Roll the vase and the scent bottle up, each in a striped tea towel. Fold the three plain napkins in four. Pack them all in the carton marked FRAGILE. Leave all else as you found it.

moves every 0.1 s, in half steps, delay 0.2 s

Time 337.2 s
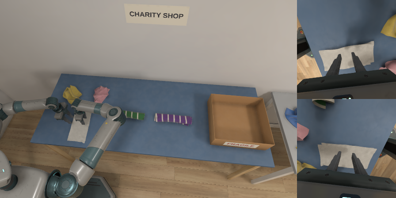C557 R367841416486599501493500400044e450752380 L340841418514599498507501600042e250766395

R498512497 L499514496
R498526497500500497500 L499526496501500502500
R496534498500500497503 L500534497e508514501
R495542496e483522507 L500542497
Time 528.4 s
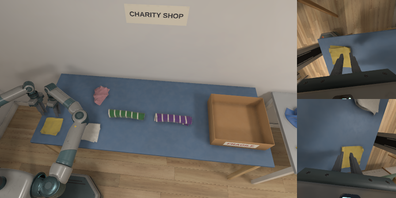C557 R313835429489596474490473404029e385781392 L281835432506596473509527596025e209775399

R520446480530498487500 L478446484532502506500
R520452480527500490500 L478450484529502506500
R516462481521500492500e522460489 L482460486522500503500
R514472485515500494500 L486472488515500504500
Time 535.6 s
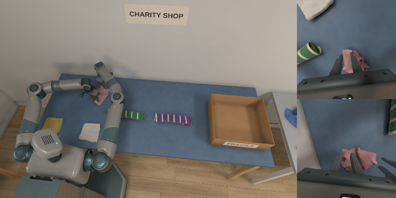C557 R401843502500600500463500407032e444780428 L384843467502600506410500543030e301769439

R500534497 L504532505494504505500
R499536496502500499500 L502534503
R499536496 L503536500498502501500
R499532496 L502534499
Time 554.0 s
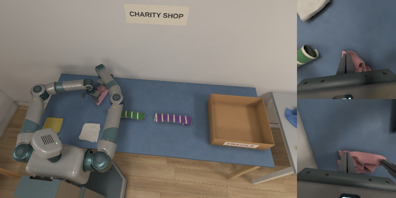C557 R401849504500600500461500408002e442785428 L383849466500600501412500547002e303774440

R500452497504508499500 L481454484503508500500
R499452496504508499500 L477454482503508500500e475472493
R498456497504508499500 L474456482503508500500e474470492
R499458498504508499500 L472460479501506502500
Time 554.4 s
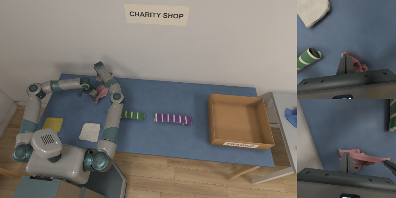C557 R401841504500600502457502410002e443780428 L380841465500600503414499551002e299769439

R500462500504506499500 L472464479501506502500
R500470497504506499500e497478500 L477472482
R502478499e498484497 L481480484498504501500
R506486501
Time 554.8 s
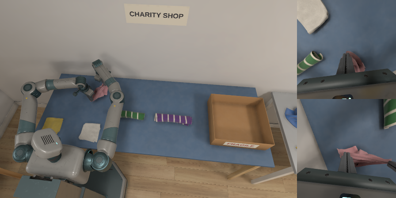C557 R399834503500600504453503412002e444775428 L375833462501600506416498554002e292763437

L493496490
hold
hold
hold
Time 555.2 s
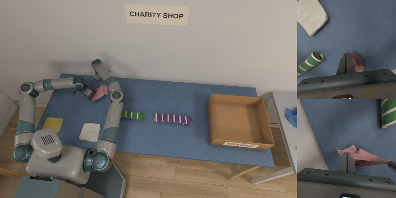C557 R399832502500600504452503412002e444774427 L374831461501600506416498555002e291762437

hold
hold
hold
hold
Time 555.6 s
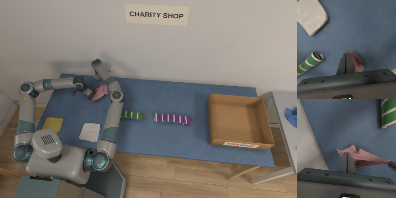C557 R399832502500600504452503412002e444774427 L374831461501600506416498555002e291762437

hold
R507490502504504499500 L494494492500502503500
R506480501506506498500 L491484494500506503500
R502466499508508497500 L485470496500508503500
R499456496510510497500 L482460499501510504500
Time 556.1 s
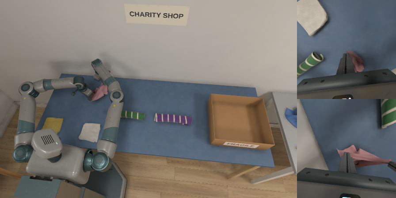C557 R399831502500600504451503413002e445773427 L374831462501600506417497555002e290762437

R498450494510514497500 L475454503504514505500
R497448492512518499500 L471452504504518505500
R496450491512522499500 L468452507505520504500
R496450491510522500500 L463450507505522504500e473474487
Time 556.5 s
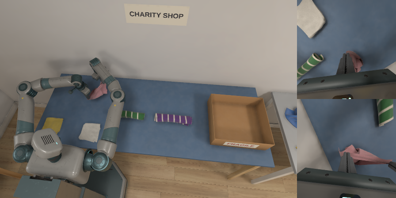C557 R398824501501600508446508416002e447769426 L371824463500600509421495561002e288758435

R494452489510522500500 L462452509505522504500
R494452489508524501500 L458454511505522504500
R496454491510524503500 L460456513506522505500
R497456492510524503500 L461456514508524504500
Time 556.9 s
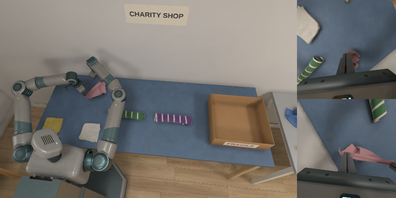C557 R397815499502599514435512425002e449764425 L365815465501599513430491571002e282753432

R495456494510526503500 L463456517506526505500
R496456495510526503500 L465456521508526507500
R496456495510528503500 L465456523508526507500
R498458497511528504500e496472495 L466458528509526508500
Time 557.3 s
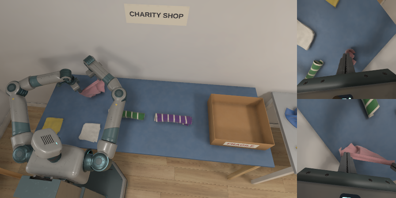C557 R395807498502598519424514437002e450760424 L358807468501598518442486580002e276751430

R498458497509528506500e496476495 L465458533509526508500
R496456498509528506500e495476494 L466458535509526508500
R498460497509528506500 L467458537508528507500
R496460498511528504500 L469460538508528507500
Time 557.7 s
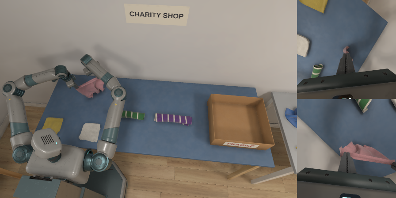C557 R393800497502597523415514449002e450756423 L353801473501597523455480587002e274749428

R496462498511528504500 L471462541509526508500
R496464498508528504500 L472464543509526508500
R495466496509530506500 L475466543510528510500
R495468496509532506500 L476466545510530510500e499492496
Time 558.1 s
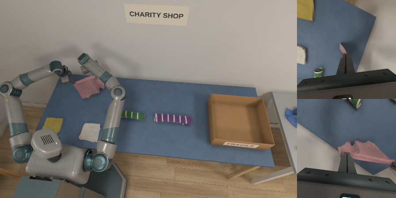C557 R392793497503596528407513465002e450752422 L348794480502596527471474592002e271747427

R492470496509532508500 L477468547510530510500e503492498
R490472497510532510500 L478470548508530511500e504496499
R490474497510530510500 L478476548508530511500e508500504
R490476497509528508500 L483478547508528511500e511500504
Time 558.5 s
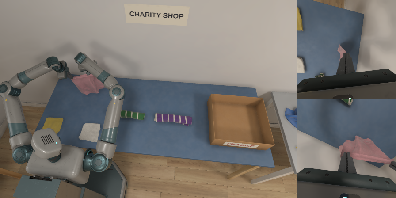C557 R389787496504594533401509486002e448749421 L343787490503594533493468594002e271746426

R493482498505524506500 L487482540507522510500
R496486498504518505500 L491486529506516508500
R500492497 L493492515
hold
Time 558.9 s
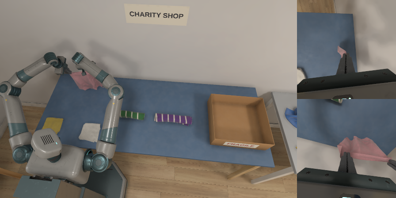C557 R387784496505593536400504503002e447747421 L341784498503593536510464593002e272745426

hold
R504500499502502499500
R504500499
hold
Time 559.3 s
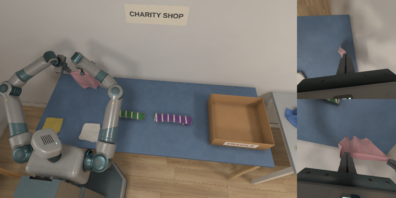C557 R387783496505593537400503505002e447747420 L340783499503593537513463592002e272745426

L497500500501500502500
hold
hold
hold
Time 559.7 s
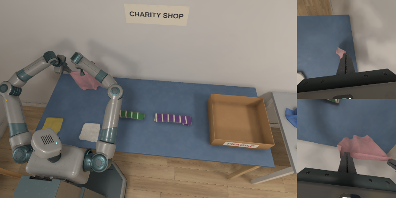C557 R387783496505593537400503506002e447747420 L340783499503593537513463592002e272745426

hold
hold
hold
hold
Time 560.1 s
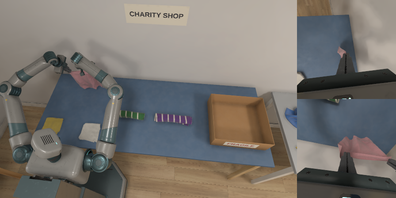C557 R387783496505593537400503506002e447747420 L340783499503593537513462592002e272745426

hold
hold
hold
hold
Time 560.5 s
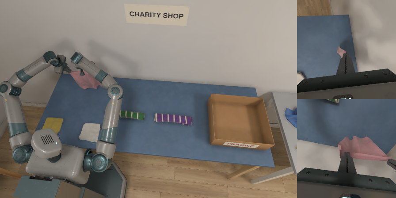C557 R387783496505593537400503506002e447747420 L340783499503593537513462592002e272745426

hold
hold
hold
hold
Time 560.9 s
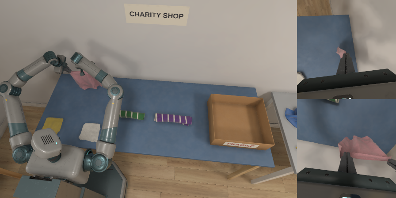C557 R387783496505593537400503506002e447747420 L340783499503593537513462592002e272745426

hold
hold
hold
hold
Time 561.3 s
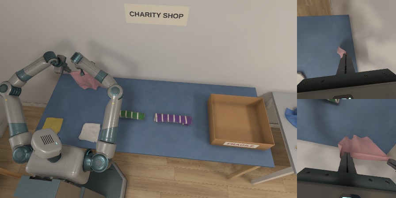C557 R387783496505593537400503506002e447747420 L340783499503593537513462592002e272745426

hold
hold
hold
hold
hold
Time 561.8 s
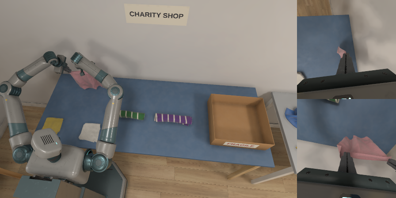C557 R387783496505593537400503506002e447747420 L340783499503593537513462592002e272745426

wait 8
R500504503 L493504508
R493510508500500500500 L488510514
R485520513498500501500 L481520524
R480530517 L475528526500498500500
R477540512498500501500 L473538520
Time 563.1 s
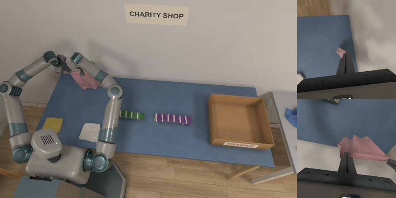C557 R385784497505593537400503506002e445748421 L339784501503593537513463592002e272746427

R478546504 L473544510
R480550493498500501500 L475550496498500501500
R484554485 L478552487
R488550474496500501500 L481550474496500501500
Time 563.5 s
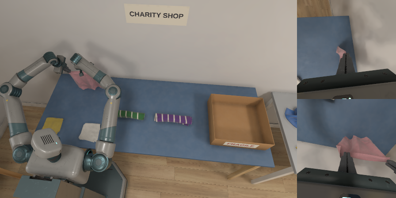C557 R381790500504593536400502505002e442751423 L335790504503593537513463592002e269750427

R493546463 L485548463
R496540454494500499500 L488542454494498502500
R498540447494500499500 L492540449494498502500
R498540447493500500500 L494538448494500502500
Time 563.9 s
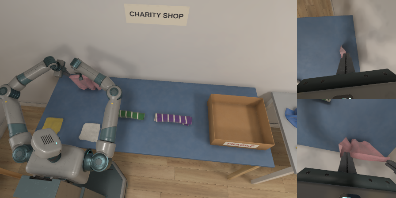C557 R378800495503594535400502505002e445757424 L331800500504593535513465593002e262756426

R499540448 L492540449494500502500
R499540448493502500500e514520499 L493540450494500502500
R499540448 L495540449494500502500e484516492
R499540448493500500500 L495540449494500502500e483512490
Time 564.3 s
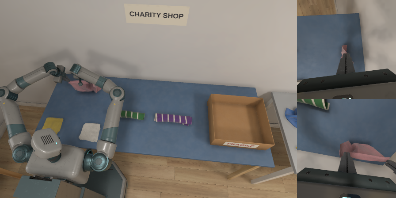C557 R377806487503595532400501505002e448760425 L330807492503594533513467594002e258759424

R500540450493500500500 L495538449494500502500
R502542449493500500500 L495540449494498502500
R500542450493500500500 L494542452493498500500
R500542450493500500500 L494542452493500500500
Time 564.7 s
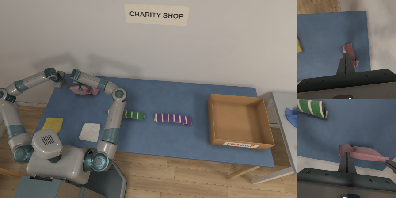C557 R376815477502596528400501505002e452765424 L330815482503596529513471595002e253762422

R500542450 L494542452494500502500
R500542450494502499500 L494542452494500502500
R500542450493500498500 L494542452494498502500
R500544453492500499500 L494544452492500503500
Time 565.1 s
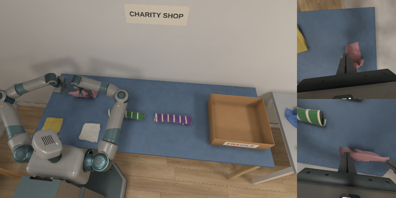C557 R375822469502597526400501505002e454769425 L329822473502597526513474596002e250765420

R500544453493500500500 L494544452492500503500
R499544451493500500500 L494542452494500502500
R499542451493500500500e506522501 L496542454493498500500e486518495
R500540453 L494540455e489518496
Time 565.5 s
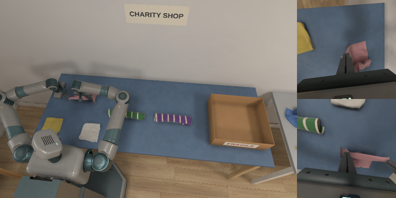C557 R374830460502598522400501505002e455774425 L328830465502597522513478597002e247769419

R501538457494502499500 L495538459494500502500e493514498
R502532466494502499500 L497532465
R502524476 L498524474497500502500
R504512485497500500500
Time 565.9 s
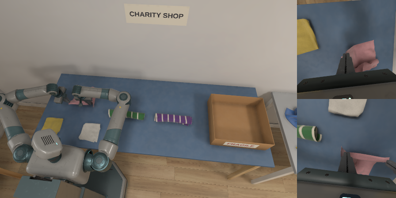C557 R374837453502598519400501505002e456777425 L327837458502598519513481597002e245772418

hold
R504500495 L499500496498500501500
L499500498
hold
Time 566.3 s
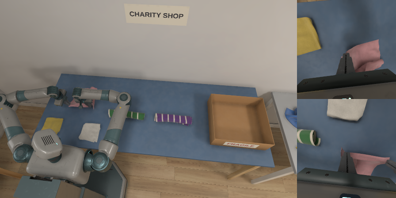C557 R373839451501598518400501505002e456778425 L327840455501598518513481597002e245772418

L499500498
R505504494 L499502496
R504508489499500498500 L500506490
R504514485 L498512484498498501500
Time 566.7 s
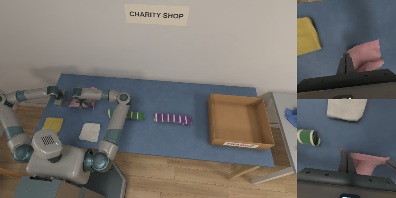C557 R373840450501598517400501505002e456778425 L327840455502598518514482597002e245772418

R503518480497500500500 L497516480
R501522477497500500500 L497520475496498501500
R499524476496500498500 L498522474
R495526476496500498500 L497524472497500502500
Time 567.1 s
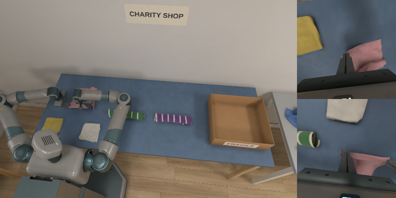C557 R373842448501599516400501505002e456780425 L327842452502599517513483598002e244774418

R490526480494500499500 L495526474497500502500
R486526481493500500500 L495526474
R481524481493500500500 L498524474
R480524480493500500500 L499524476497500500500
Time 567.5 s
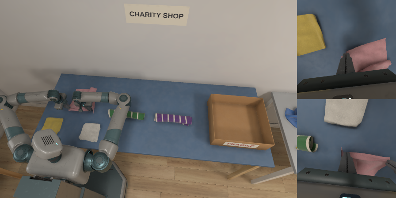C557 R372847444502599514400501505002e454783426 L326847448501599515513485598002e243776417

R481524481493500500500 L501524477496500501500
R484524482491500502500 L502524479494500502500
R488524484491500502500 L501522482496500501500
R490518487 L501518484496500501500
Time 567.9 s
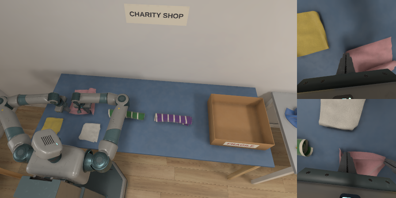C557 R368852441502600509400502504002e451787427 L325852444501599513513487598002e243779417

R493512490 L499514488
R497506492498500501500
hold
L503498498
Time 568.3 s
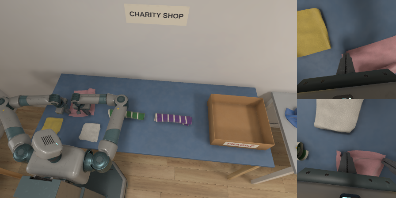C557 R366855440501600506400501504002e449789427 L325855442500599511513489599002e243780417

R502498499
hold
hold
hold
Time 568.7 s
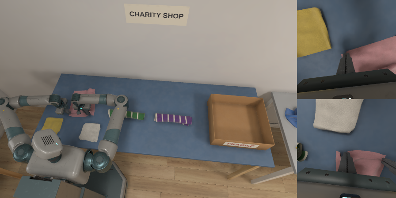C557 R366855439501600505400501504002e450790427 L325855442500599511513490599002e243781417

R502498499500500500528
hold
hold
hold
hold
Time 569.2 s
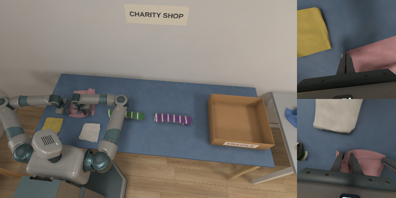C557 R366855439501600505400501504030e450790427 L325855442500599511513490599002e243781417

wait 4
R503498498
hold
hold
hold
R502490499
R500482497498502501500
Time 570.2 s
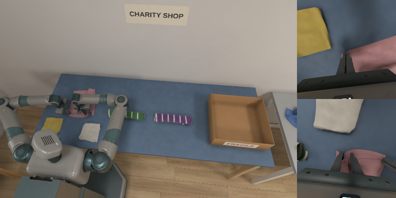C557 R366855439501600505400501504030e450789427 L325855442500599511513490599002e243781417

R500468497496502501500
R500460497494500502500
R502456499494492502500
R503458498496484501497
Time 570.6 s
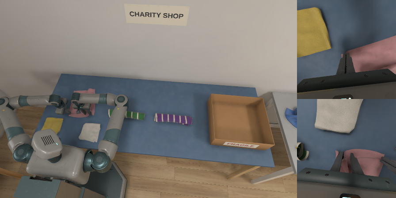C557 R366852439501600503400501505030e450787427 L325855442500599511513490599002e243781417

R506460498497474500500
R506462498498468501500
R509464498500464500500
R512466499500462500500
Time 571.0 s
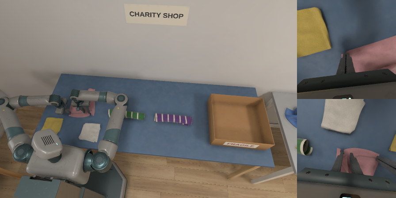C557 R366844439500600500400500494027e450784427 L325855442500599511513490599002e243781417

R512468499500462500500e508476497
R514470499500462500497e508478497
R517472500500462500500e512482496
R517472500500462500500e510494497
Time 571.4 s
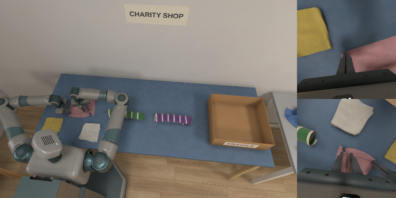C557 R368839439500600500404500473027e451781427 L325855442500599511513490599002e243781417

R520476500500462500500e515496497
R522480499500464500497
R523484501500466500500
R522490499500468500500
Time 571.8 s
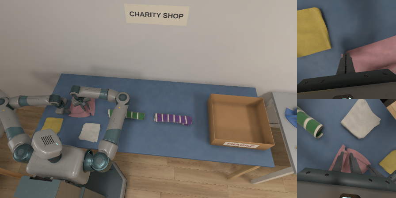C557 R371834440500600500413500451024e454778426 L325855442500599511513490599002e243781417

R519494499500474500500
R514496499500480500500
R509496498
hold
